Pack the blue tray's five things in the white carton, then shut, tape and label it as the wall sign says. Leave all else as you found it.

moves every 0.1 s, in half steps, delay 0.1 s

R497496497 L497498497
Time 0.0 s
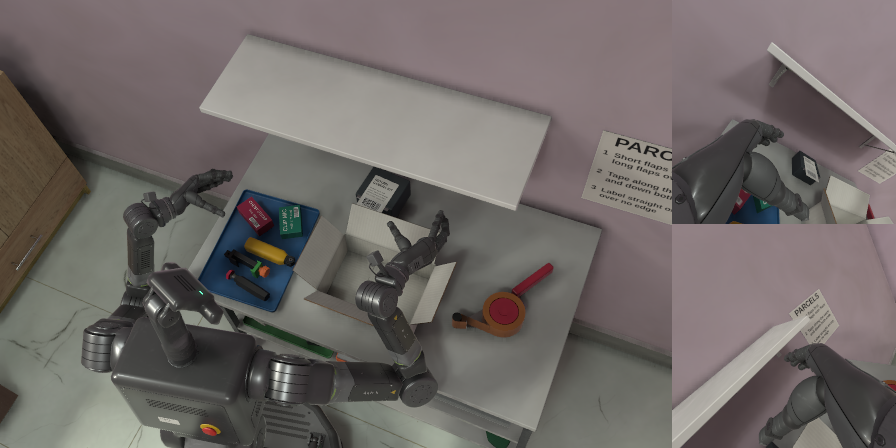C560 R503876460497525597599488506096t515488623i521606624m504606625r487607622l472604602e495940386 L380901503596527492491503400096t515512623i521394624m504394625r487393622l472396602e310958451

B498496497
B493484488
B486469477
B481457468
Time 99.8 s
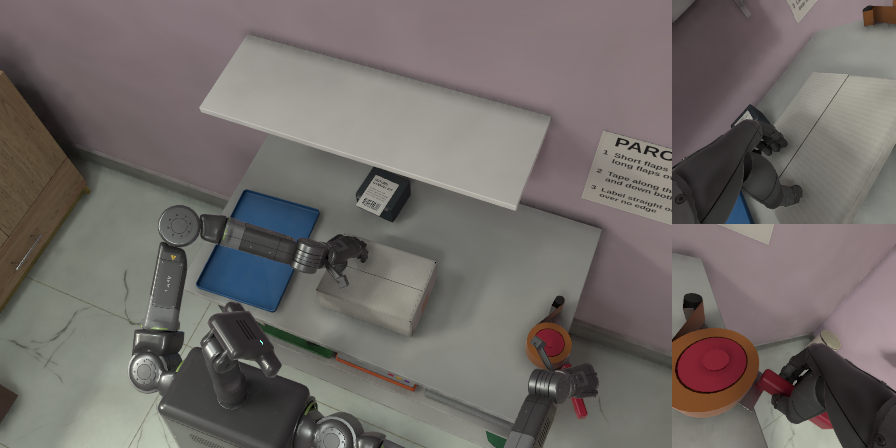C560 R592960390497599517597499526017t516529624i520562626m504561624r487559621l473557609e528900309 L459938464500600500427501432060t515491624i521416625m504415625r488415621l473413609e366862458

R498508496500496497500t500499500i499502500m500502500r500502500l500502500
R500512494498496496500t499499500m500503500r500503500l500504500 Lm499501500
R501518493498494496500t499498500i500502500m500503500r500504500l500504500
R501520493498490493500t499492499i500508499m500509500r500510500l499512500
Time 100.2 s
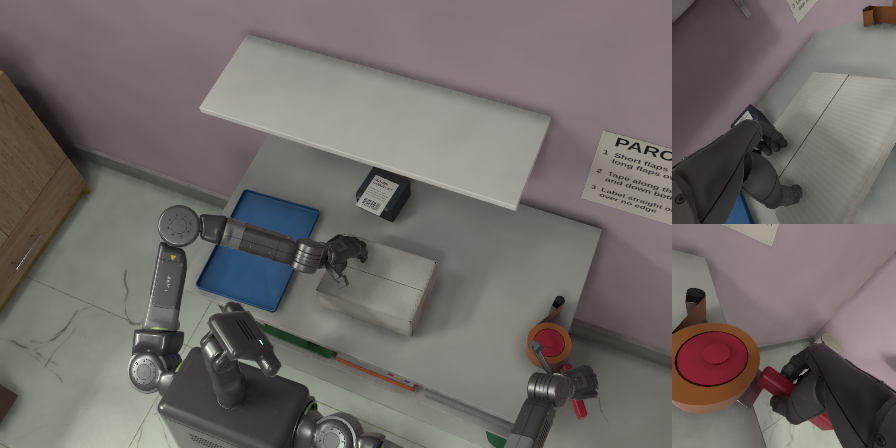C560 R592962389498599516596497529022t516527624i519564626m504564624r487562621l472561609e528900308 L459939464500600500427500432060t515491624i521416625m504415625r488415621l473413609e366862458

R500522494497486492500t499488500i501513500m500514501r500510500l499517501
R498522493497484489500t500485500i501517500m500516501r500514501l500520500
R500524492497484489500t500488501i501514500m500514501r500516500l500516500 Lm500502501
R501526490497486489500t500493500m500508500l501509499
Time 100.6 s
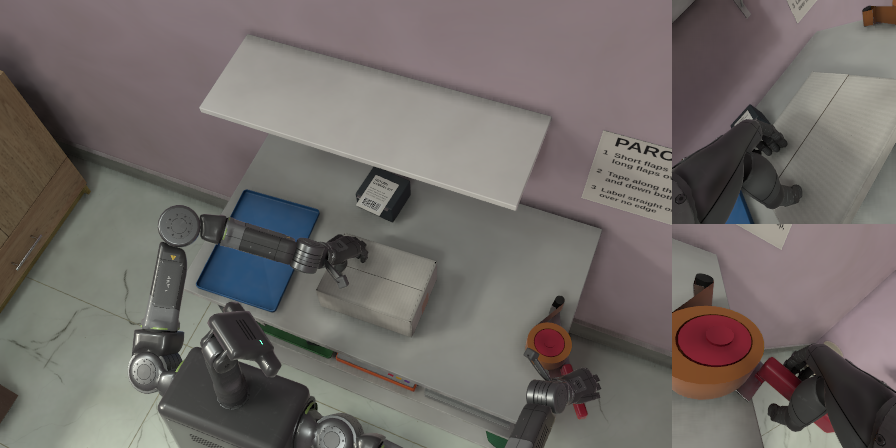C560 R593967388503599514592492538054t515512624i520581626m504581625r487578622l472582610e527900307 L459939464500600500427500432060t515491624i521416625m503416625r488415621l473413609e366862458

R503528491497486489500l501505500 Li500499500
R501528493497486489500l501502500
R501526493498484490500i501500500
R500518494498488493500e503492503
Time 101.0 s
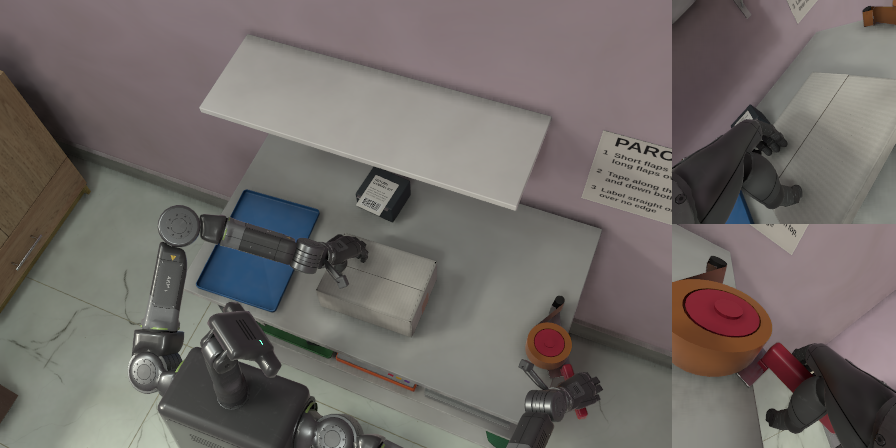C560 R594973386509599513587486547060t515509624i521585625m504584625r487585621l473587609e527900307 L459938464500600501427501432060t515491624i521415625m504416626r488415621l473413609e366862458

R498510496498494496500e503492503 Lm501501500
R499500499e503492503 Li500501500
hold
hold
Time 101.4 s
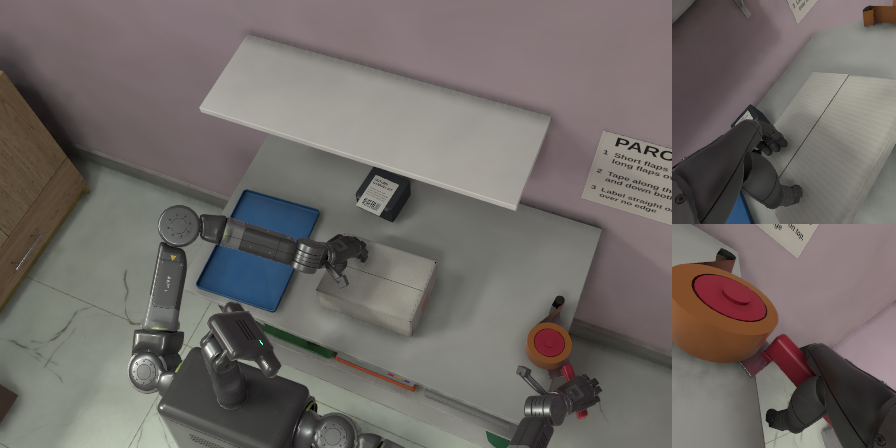C560 R594974386510599512586485550060t515509624i521585625m504584625r487585621l473587609e527899307 L459938464500600501427501432060t515491624i521416625m504416625r488415621l473413609e366862458

hold
Lt500499500
hold
hold
R499498499
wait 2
Ri500489500m500490500r500489500l497495501
Ri502493501m499493502r497493503l498486502 Lm500501500
Ri502485498m500486496r498486498l498486502
Ri501485497m500486496r500486497l499486501
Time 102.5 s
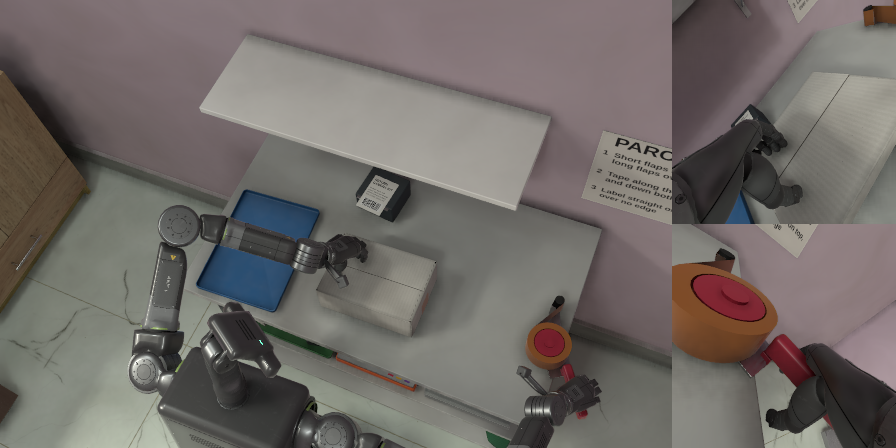C560 R594974385510599512586485549053t515509624i522577626m504577626r486578623l470578611e527899307 L459939464500600501427501432060t515491624i521416625m504416625r488415621l473413609e367862458

Ri500486497m501486495r501486497l501487500 Lt500499501
Ri499486496m501487494r502487496l503487499
Ri499487495m501488494r502487495l504488498 Lm500501501
Ri498487494m500488493r502488494l505489497 Lt499500500
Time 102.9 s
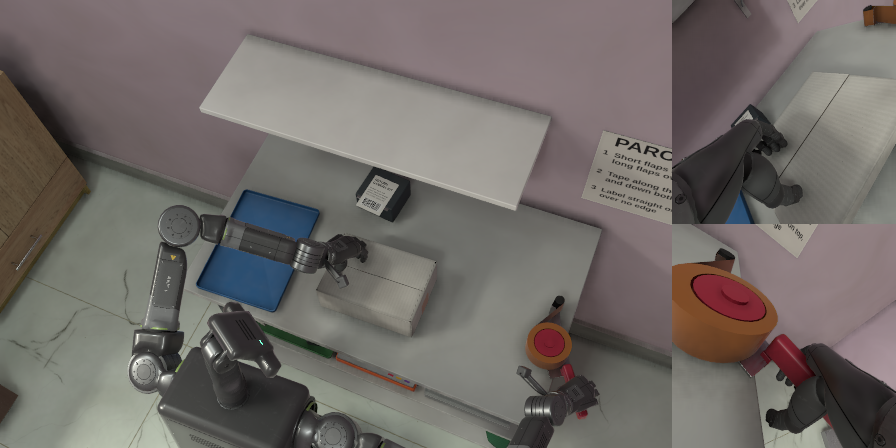C560 R594974385510599512586485549035t515509624i523558622m505559619r487560618l472562611e527899307 L459938464500600500427500432060t515490625i521416625m504416625r488415621l473413609e367862458

R499498501i498488493m500489492r501488493l505489496
Ri498488493m500489492r501489493l504489496
Ri499489492m500490491r501489492l504489495
Ri499489492m500491491r502490492l504490494
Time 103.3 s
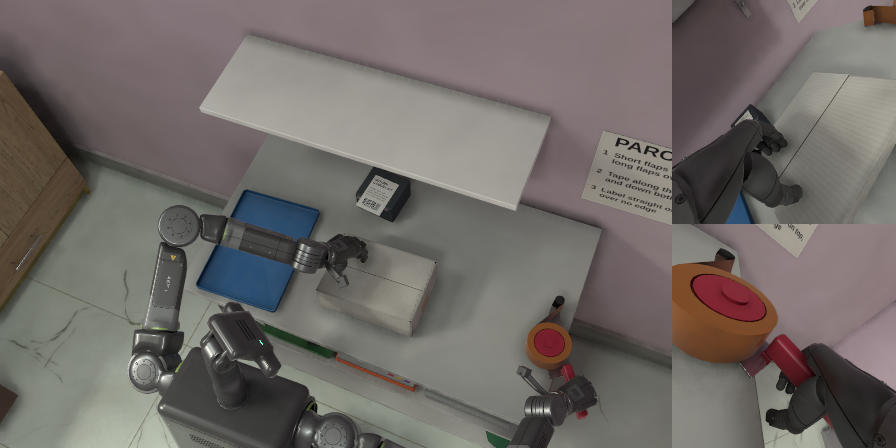C560 R594975386510599512586485549020t515509624i520543613m505545609r489545610l477548607e528899307 L459938464500600500427501432060t515491625i521416625m504416626r488415621l473413609e367862458

Ri500491491m500491490r501491491l504490494 Lt500500499
Rt502518501i499495494m501492490r501491491l501498498
Rt503524499i499496495m501493490r501492490l504493494
Rt505534492i499498495m500494490r501493490l504493493
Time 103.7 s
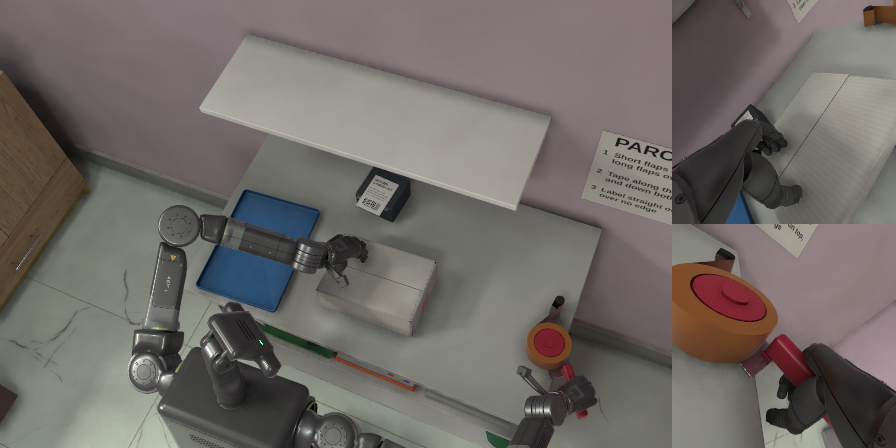C560 R594975386510599512586485549001t516517625i519532603m505534597r490533599l479538601e528899307 L459938464500600501427501432060t515491624i521416625m504416626r488415621l473413609e367862458

Rt505534488i500500497m500495490r501493490l504493493
Rt505532486i500498495m500496491r501494489l503496495 Lm500500499
Rt505531484i499495492m500498492r501496491l503498495
Rt505530483i499493491m500500494r500498492l503499496 Lt500499501
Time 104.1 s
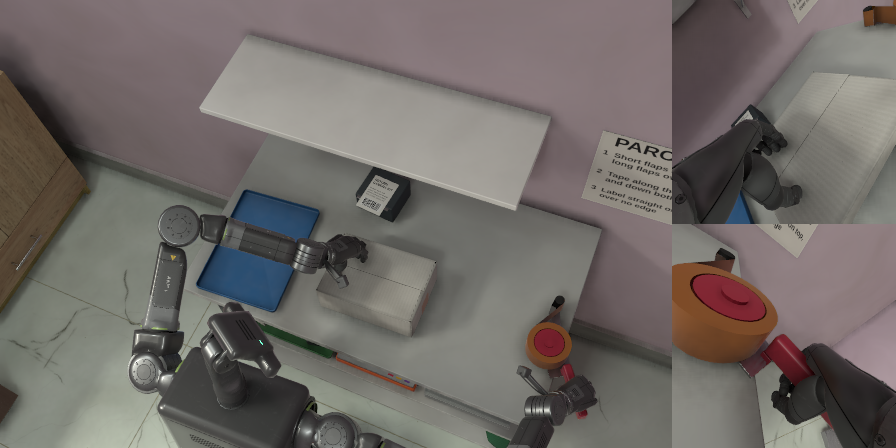C560 R594975386510599512586485549000t519536621i520536601m505529586r492525586l481530593e528899307 L459938464500600501427501432060t515491624i521416625m504416625r488415621l473413609e367862458

Rt504528485i499493491m500500494r500499494l503499496
Rt504526486i499493490m500499493r500500495l503499496 Lm500500501
Rt504526486m501499493r500500495l503500496
Ri499493490m501500493r500501495l503500496
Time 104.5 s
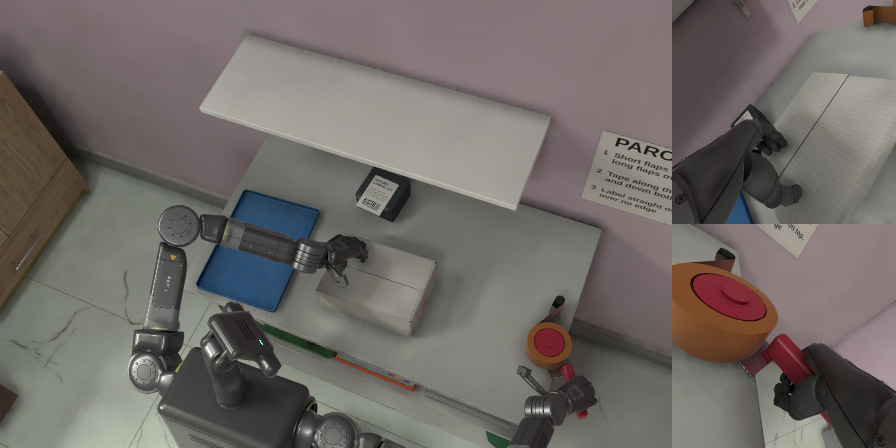C560 R594975386510599513586485549000t520544616i520539598m505531582r492525579l482528587e528899307 L459938464500600500427500432060t515490625i521416625m504416625r488415621l473413609e366862458

Rt504525486r500500494l503500496
Rt504525486i499493491m500500494r499500493l503499496
R497496500t503525486i499494491m500500493r499499492l503499496 Lm500499500
R497488500t503525485i499494491l503500496
R499478499t503524485i499494491m501499492l503500496
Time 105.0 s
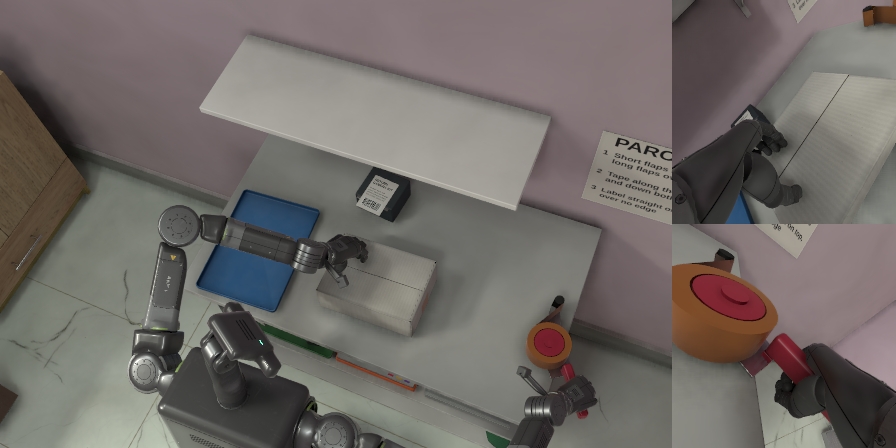C560 R594974386510599513586484549000t521549615i520541594m505532581r492525578l482527584e527899307 L459938464500600500427500432060t515490625i521416625m504416625r488415621l473413609e366862458

R499462499t504524484i499494491m501498491l503500496
R497446500t504524484i499494491l503500496
R496428502t503523484i499494491l503500496 Lm500499501
R492416506t503523484i499494492r500500496l503500496 Lt500501500
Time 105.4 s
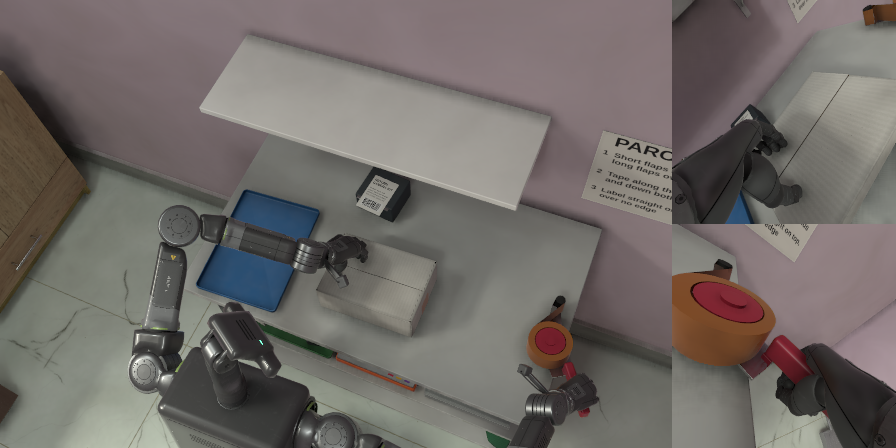C560 R594967385511599512586485549000t522553612i521544591m505532580r491524575l482527580e526899304 L459938464500600500427500432060t515490625i521416625m504416625r488415621l473413609e366862458

R479414516502510510500t503523484i500495492l502500496
R464414529505522521500
R445422544507534534500t499523483l503500496
R431432556506542541500t499523482l503501496
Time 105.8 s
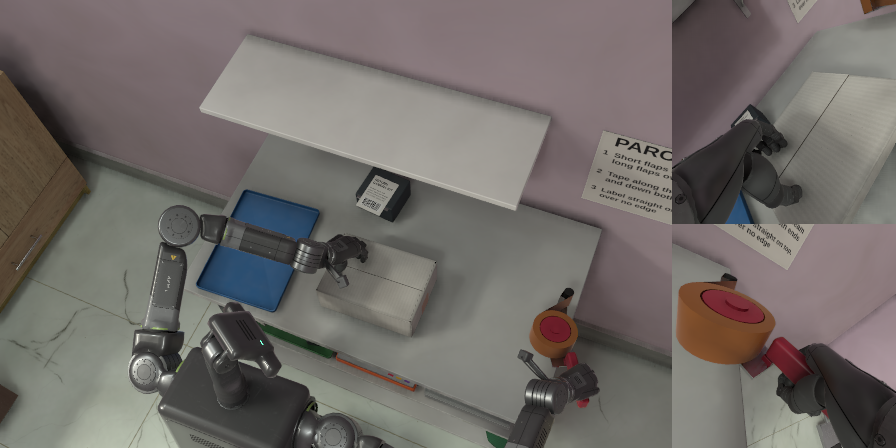C560 R590952389504599512591491541000t523557611i521546589m505532580r492524575l481527577e526898305 L459938464500600500427500432060t515491625i521416625m504416625r488415621l473413609e366862458

R424440563507548545500l503501496
R423440565506550547500t500523482l503501496
R423440562507550545500l503501495 Lt500500499
R421442561507548545500
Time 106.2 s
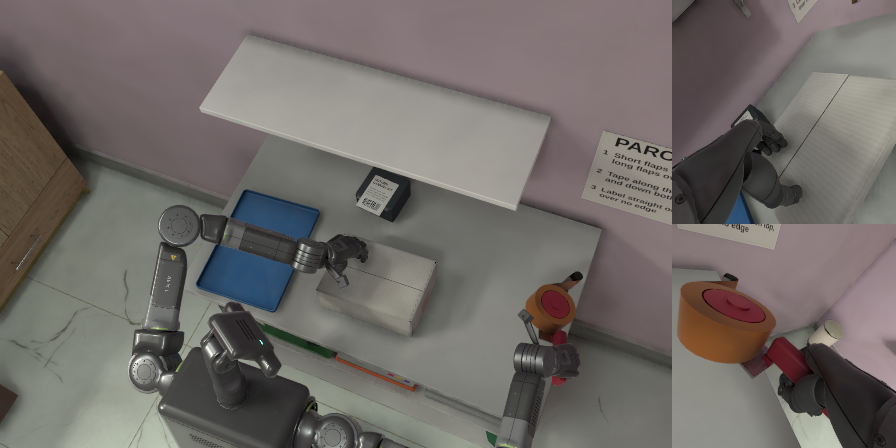C560 R575941400480596517598518512000t521558610i521546588m504533579r492524575l481527575e531895316 L459938464500600500427500432060t515491625i521416625m504416625r488415621l473413609e366862458

R420442562507548545500 Lm500498501
R420442562507550545500t499523481l503500495
R421442561507550545500l503500494e512472558 Lm500497501
R421444561507550545500e509470552 Lt500500501
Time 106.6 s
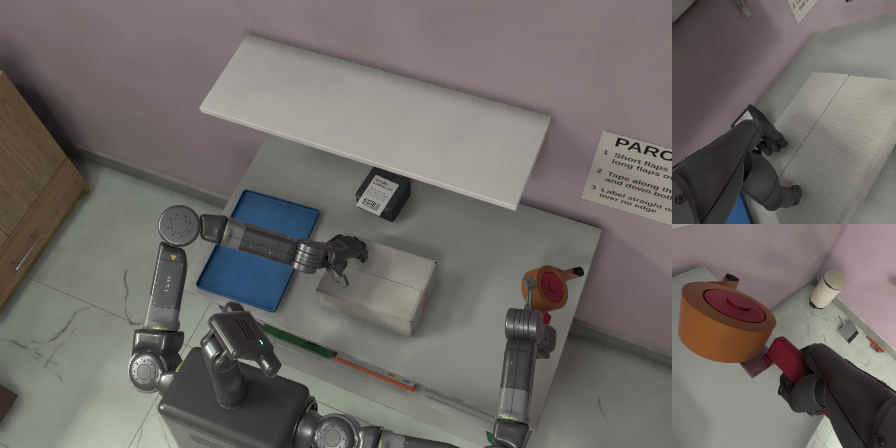C560 R559931413460587531587546483000t520558610i521546588m504533579r492524575l481528574e534891328 L459939464500600500427501432060t515491624i521416625m504416625r488415621l473413609e366862458

R420442559507548545500e506472549
R421446558508548544500e504480545
R424446555508548544500e503484538
R435450549507548542500e502486530
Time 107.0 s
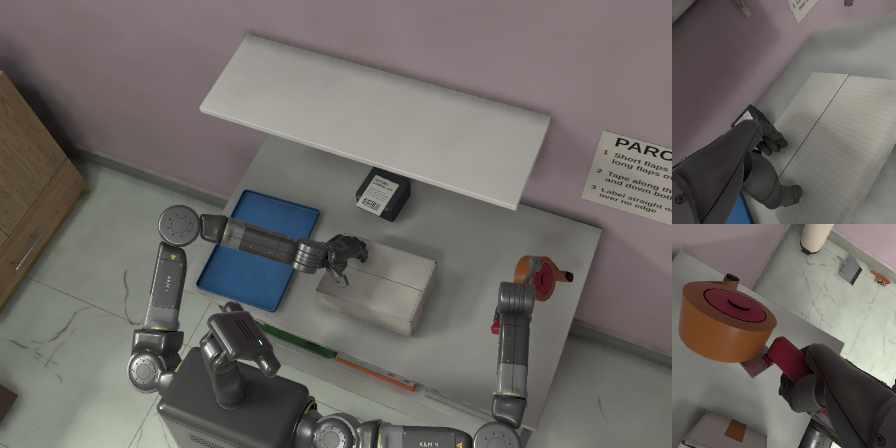C560 R544921425449571549560570461000t519559610i521546588m504533579r492524575l481528573e535886337 L459938464500600500427500432060t515491624i521416625m504416625r488415621l473413609e367862458

R446454543506548544500e501490523
R460458537507548542500e502494513
R471462531507548542500e502500504
R477464528507548542500e501502499
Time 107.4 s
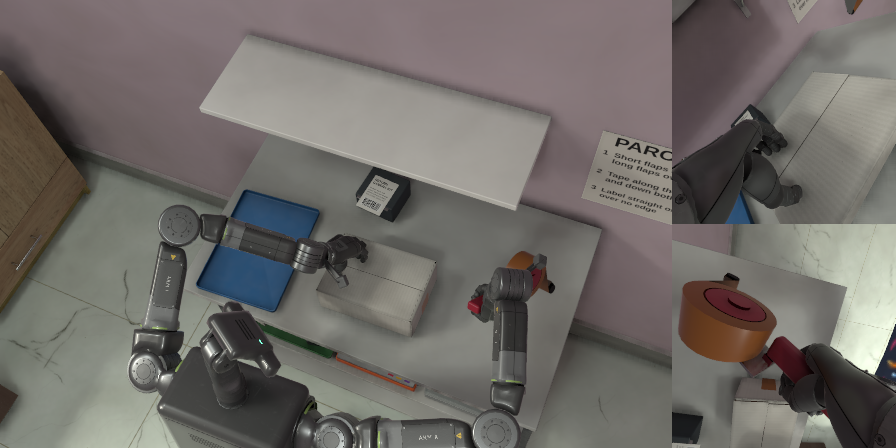C560 R535912434449554567522584450000t519559610i521546588m504533579r492524575l481528573e535885341 L459938464500600500427500432060t515491624i521416625m504416625r488415621l473413609e367862458

R480466525506548544500e501504493 Lm500496500
R481468523507548542500e501506487 Lt501500500
R482470522506548541500e501508484
R482470522506548541500e502508483
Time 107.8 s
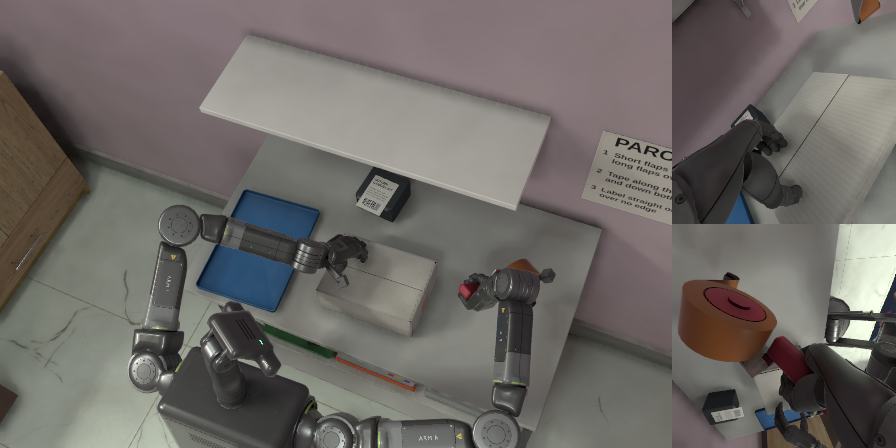C560 R531906440460537584480586453000t519559610i521546588m504533579r492524575l481528573e535886339 L459939464500600500427500432060t515491624i521416625m504415625r488415621l473413609e367862458

R484468523504548542500e499506480
R484466523504548542500 Li500499500
R482466522504548542500 Lm500498501
R481468523506548541500 Lm500499501
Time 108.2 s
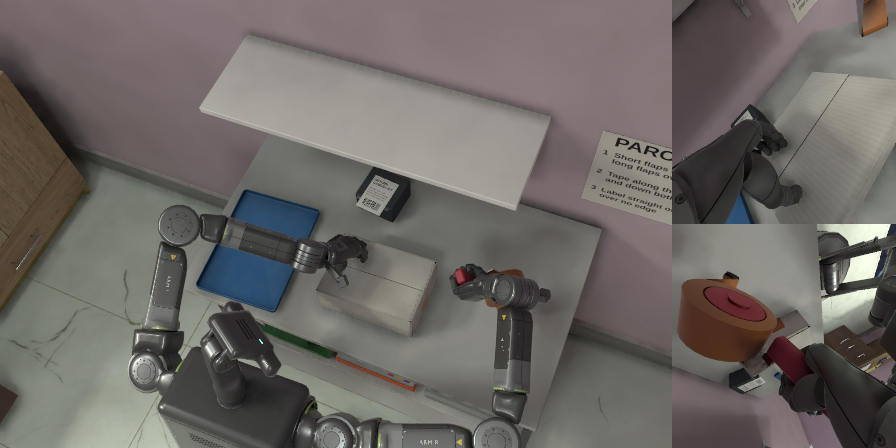C560 R530900445480525595443576468000t519559610i521546588m504533579r492524575l481528573e535887335 L459939464500600500427500432061t515491624i521416625m504414625r488415621l473413609e367862458

R480470525506546541500
R480472525506546544500
R475476523504546542500
R474480522504542539500 Lm500499501
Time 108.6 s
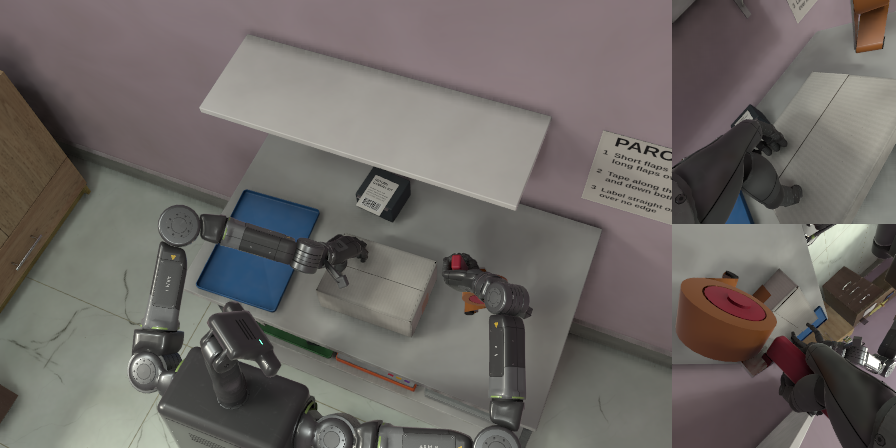C560 R527895450504519598417555493000t519559610i521546588m504533579r492524574l481528573e535888332 L459939464500600500427501432061t515491624i521415625m504415625r488415621l473413609e367862458

R468494522502528524500 Lm500500501
R465506520 Lt500500501
R471512514t500523482
R482508508
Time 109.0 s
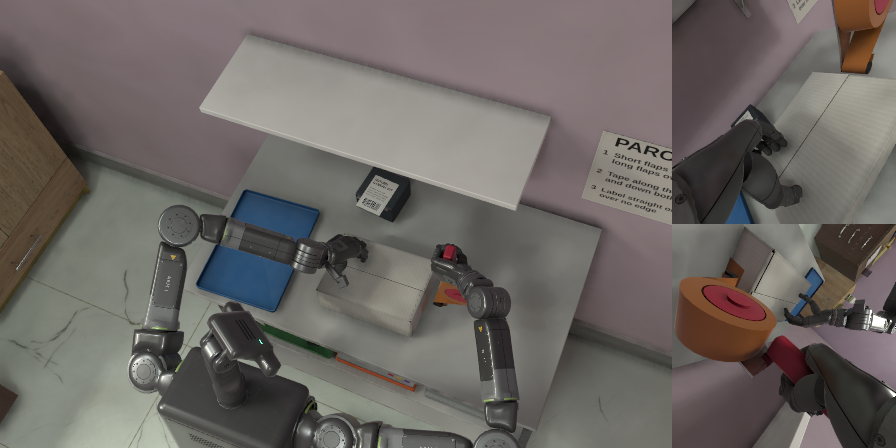C560 R522895454517519597410543508000t519559610i521546588m504533579r492524574l481528573e535889332 L459938464500600501427501432061t515491625i521415625m504415625r488415621l473413609e367862458

R492502503
R494500500497500500500
hold
Lt500500499
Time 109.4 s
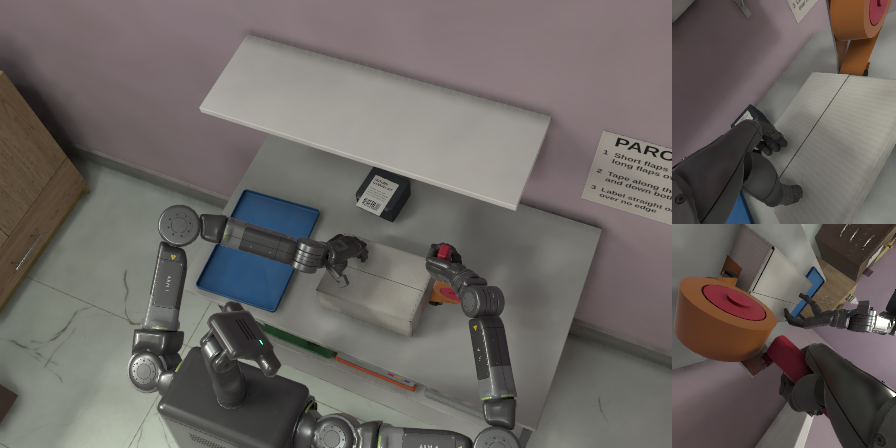C560 R521896455517519597410543508000t519559610i521546586m504533579r492524574l481528573e535889333 L459938464500600500427500432061t515491625i521415625m504415626r488415621l473413609e367862458

hold
Rt496516490i499496492m501500493r500503498
Rt500523481 Lm500501500
hold
R499496499t501523481m501499492 Lt500499500
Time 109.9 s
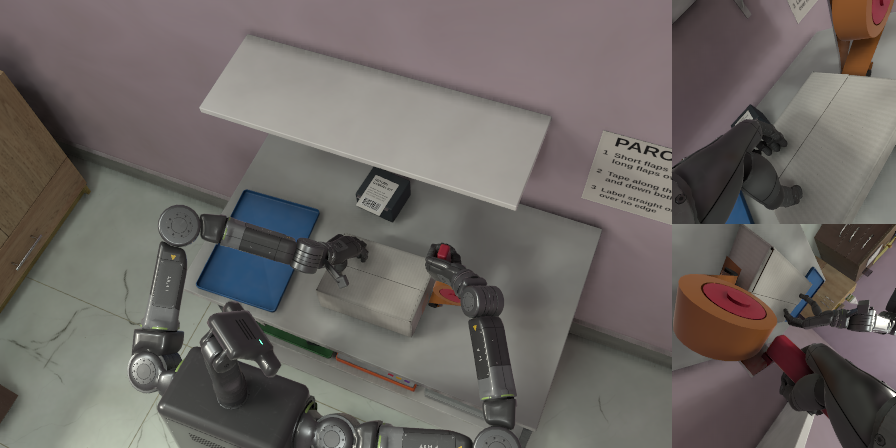C560 R521896455517519597410543507000t519561609i521546584m504535579r492526575l482528573e535889333 L459938464500600501427501432061t515491624i521415625m504415625r488415621l473413609e367862458

Rt501522481
Ri500495495
Rm502498491r499500497l502500495
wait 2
Rt505520483 Lt500498501
